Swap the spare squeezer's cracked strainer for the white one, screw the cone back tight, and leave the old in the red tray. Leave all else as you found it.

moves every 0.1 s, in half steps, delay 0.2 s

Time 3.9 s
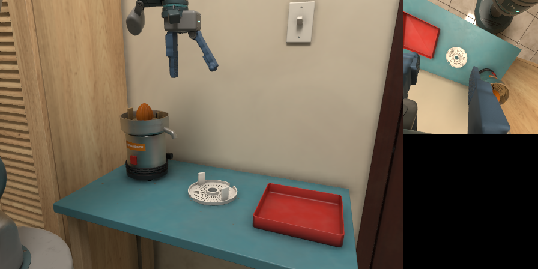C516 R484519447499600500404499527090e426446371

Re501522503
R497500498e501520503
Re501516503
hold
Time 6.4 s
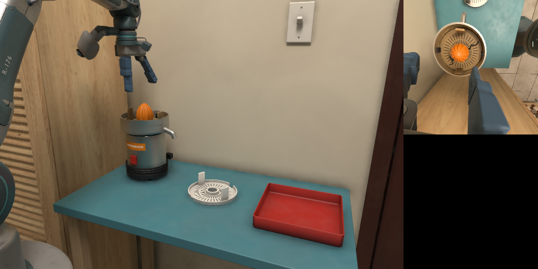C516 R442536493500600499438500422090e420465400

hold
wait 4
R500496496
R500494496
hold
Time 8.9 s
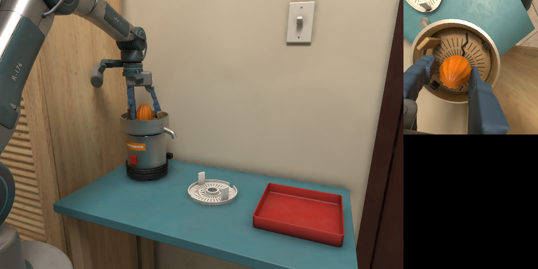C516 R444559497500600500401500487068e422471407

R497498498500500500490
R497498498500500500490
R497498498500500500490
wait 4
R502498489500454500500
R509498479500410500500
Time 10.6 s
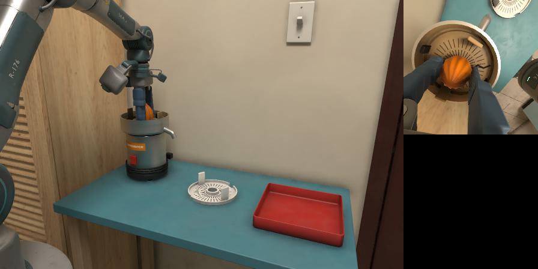C516 R451559491499600500489500401056e425468403

R520496513499390497500
R516496515500396496510
R510496511500434496500
hold
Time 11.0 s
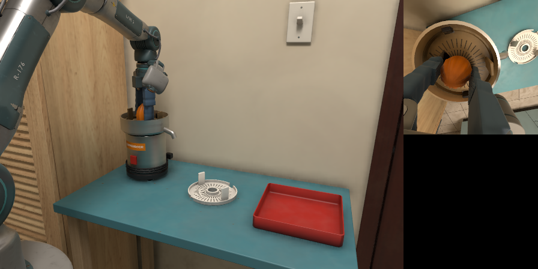C516 R456559493499600500565501424056e427470405

R497498501501498498500
R498498499
R501498498
R503498495500508500500
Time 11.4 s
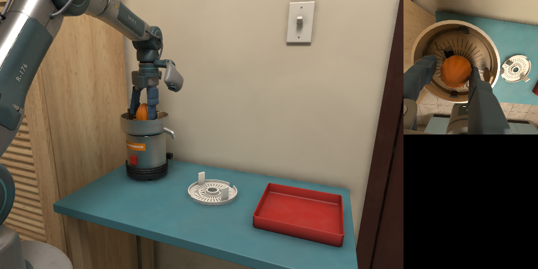C516 R457559495500600500584500446066e428471407

R494498487500546500500
R484496480500586500500
R475494479501606498500
R472498484500610500500
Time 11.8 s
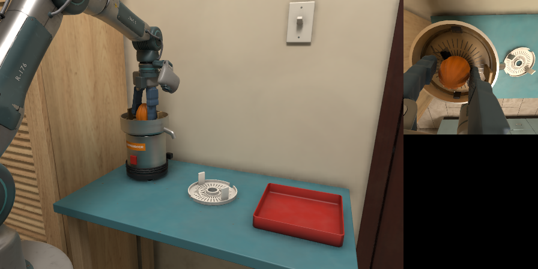C516 R457560493500600500570500429066e428471406

R469498492502610501500
R469498499502608501500
R470498502501608503500
R471498508501610503500
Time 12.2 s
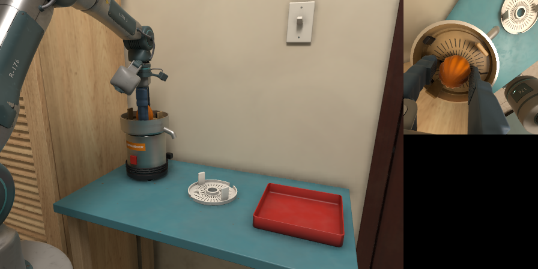C516 R451559491501600500497500400066e425468403

R474498514501610503500
R478496519500610500500
R485498524500610500500
R489498524502602501500
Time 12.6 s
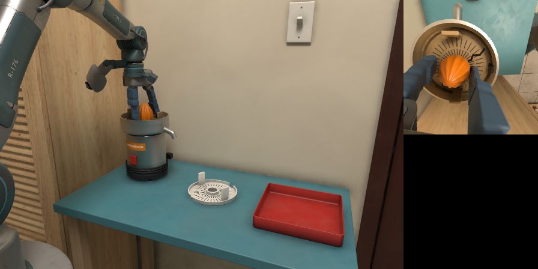C516 R446559493500600500425500434066e422468404

R497498515502564501500
R504498505502522501460
R504496498502502501460
R501496498502498501460
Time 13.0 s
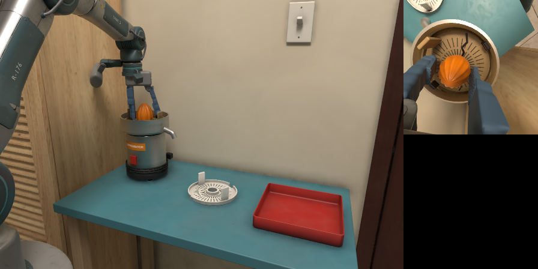C516 R444559498500600499401500487066e422471408

R499496497500500500490
R498496496500492500490
R501496487500454500490
R505496477500414500500
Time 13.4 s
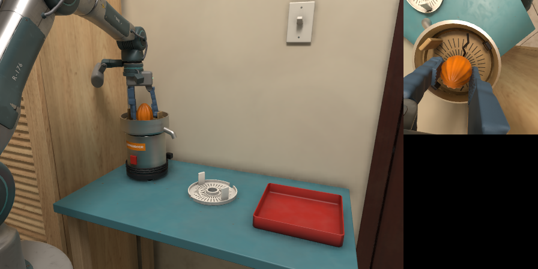C516 R445559498500600500401500487055e422471408

R511496476500394500500
R517496478498392499500
R519496481499392497500
R523496486499390497500
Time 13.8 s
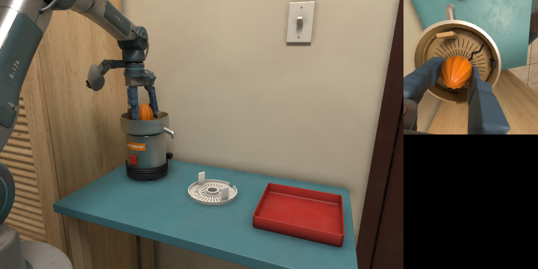C516 R446559494499600500428500431055e423469405

R525496490499390497500
R527496496499390497500
R525496502500392496500
R525496506500392496500
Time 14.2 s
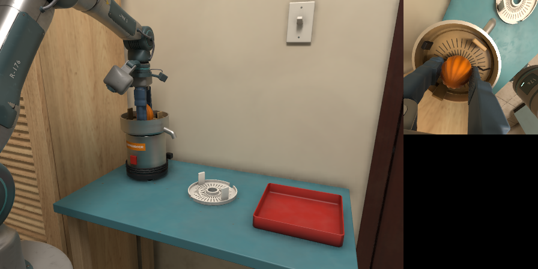C516 R451559492499600500500500400055e425468403

R523496512500392496500
R519496515499398497500
R512496510501436498500
R505496503502476497500
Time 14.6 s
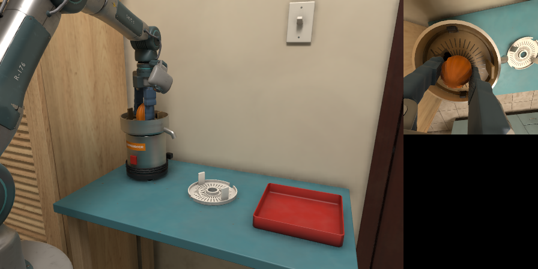C516 R456559494499600499572500431055e427470405

hold
hold
hold
hold
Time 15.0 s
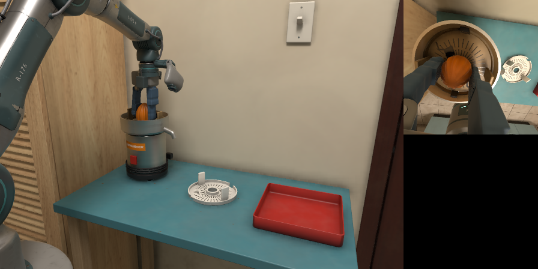C516 R457559495499600500584501446055e428471407

R501496498499502497512
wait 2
R499498497500500500500
hold
R503498495
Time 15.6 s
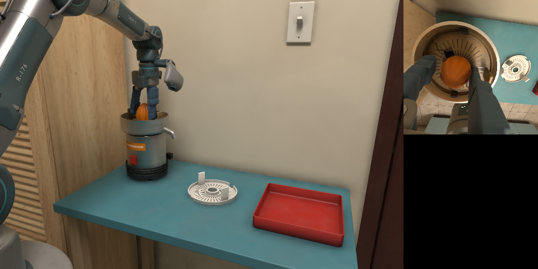C516 R458559495500600500584500446067e428471407

R499498490500524500500
R487498482500568500500
R477496480500598500500
R473496483500608500500
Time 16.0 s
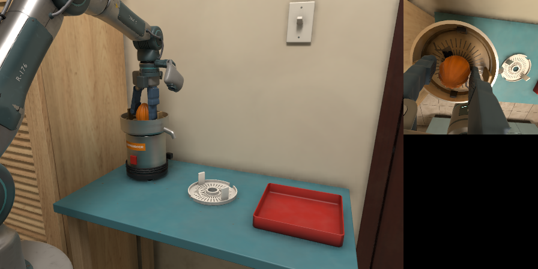C516 R458559494500600500581500441067e428471406

R472498489500610500500
R470498495502610501500
R468498501502610501500
R471498505502610501500
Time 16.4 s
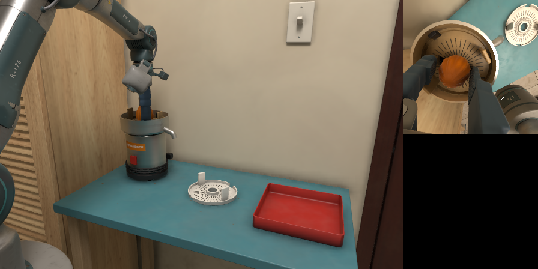C516 R453559491500600500517500401067e425468403

R474498512501610503500
R476498518501610503500
R482498521502608501500
R485498524502608501500
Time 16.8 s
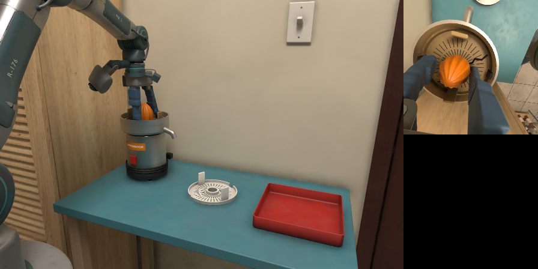C516 R447559492501600500440500420067e423468403

R493496519502586501500
R501498510500542500500
R504498500500510500460
R504496498502500501460
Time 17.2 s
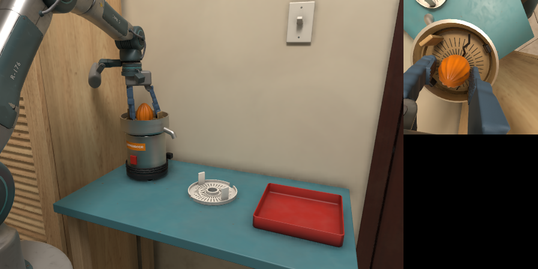C516 R444559497500600500402500482067e422470407

R501496498502498501460
R501496498500498500460
R499496497500500500490
R498496499500500500490
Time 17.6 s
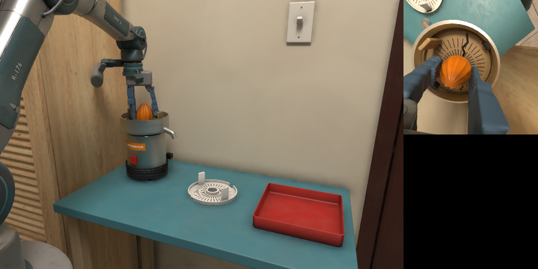C516 R444559498500600500401500487057e422471407

R500496493500476500490
R504496483500432500500
R510496478500400500500
R515496476500390500500
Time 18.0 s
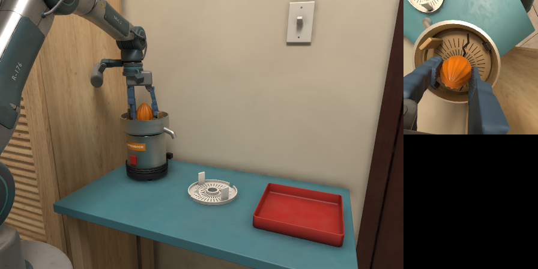C516 R445559497500600500402500481056e422471407

R519496481498390499500
R522496484499390497500
R524496489499390497500
R525496495498392496500
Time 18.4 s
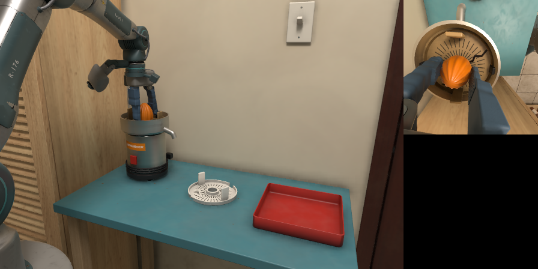C516 R447559493499600501443500418056e423468404

R526496500499392497500
R526496505499390497500
R524496511500390496500
R521496516500392496500
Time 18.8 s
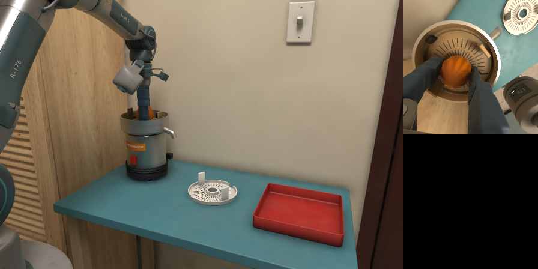C516 R453559492499600500520500402056e426469404

R515496514500416496510
R507496507502458497500
hold
hold
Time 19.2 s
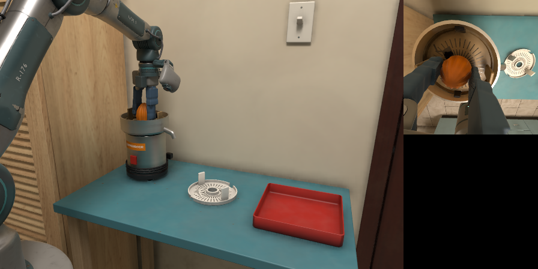C516 R457559494499600499582501442059e428471407

R499498497
R500498496
R499498490500524500500
R489496484500568500500
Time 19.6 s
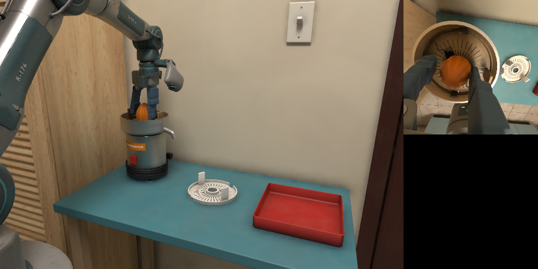C516 R458559495500600500584500446066e428471406

R480496480500600500500
R471498482500608500500
R472498489500610500500
R470498495502610501500
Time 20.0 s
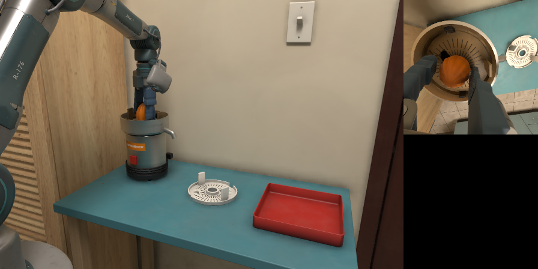C516 R456559492500600500554500416066e426469404

R468498501501610503500
R470498507501610503500
R474498512501608503500
R478498516502608501500
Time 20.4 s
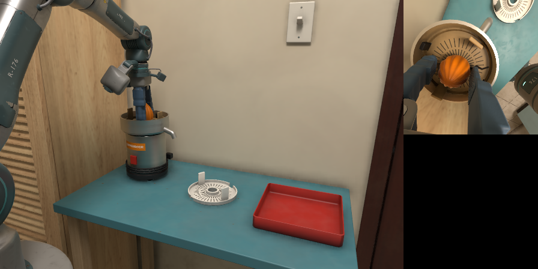C516 R450559491501600500476500403066e424468402

R482496521502610501500
R485498524502610501500
R491498521502584501500
R501498510502542501500
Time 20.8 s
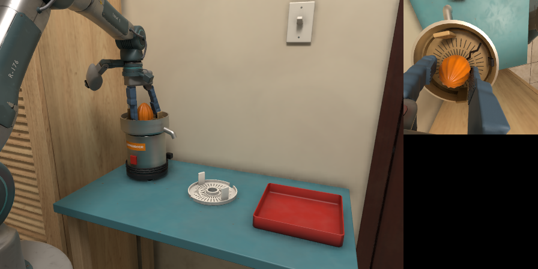C516 R444559495501600500409501459066e422470406

R506496502500510500460
R504496498500500500460
R501498498502498501460
R499498497502500501490
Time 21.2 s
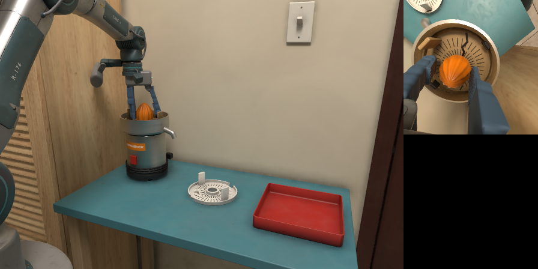C516 R444559498501600500401501487065e422471407

R501498491500476500490
R505498482499432502490
R509498475499400502500
R513498475498392499500
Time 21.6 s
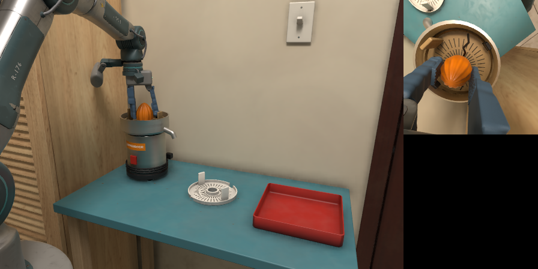C516 R445559497501600500402501481056e422470407

R517498480498392499500
R522498484497390498500
R525498487497390498500
R526498493498392496500
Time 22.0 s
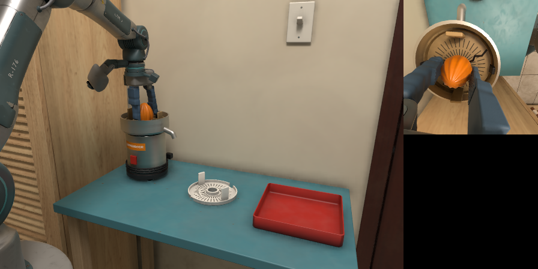C516 R447559493499600501443501418056e423468403

R526498500498392496500
R526498505498390496500
R524498511499390497500
R521498516499392497500
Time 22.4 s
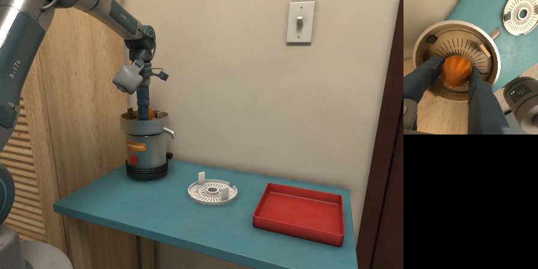C516 R453559492499600500520501402056e425469403

R515498514500416496510
R507498507500458496500
hold
hold
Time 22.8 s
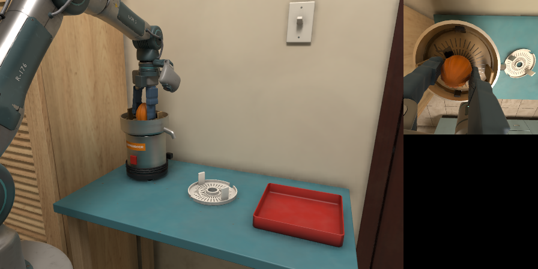C516 R457559494499600500584501445056e428471407

hold
hold
hold
hold
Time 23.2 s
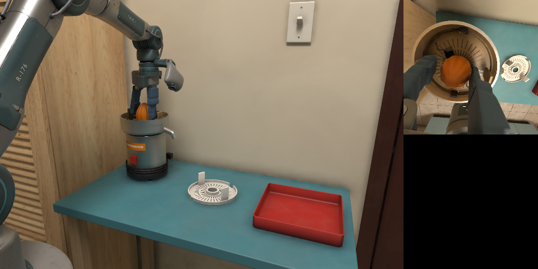C516 R458559495500600500584500446066e428471407

R500496496
R502496494500508500500
R494498487500546500500
R484498480502586501500
R474496481502606501500
R472496484500608500500
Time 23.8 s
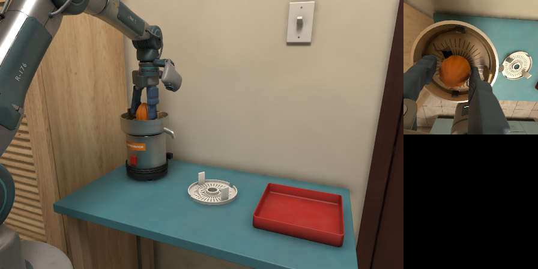C516 R457559494500600500576500435066e427471406

R471498493500610500500
R469498499500610500500
R469498504501610503500
R471498508501608503500
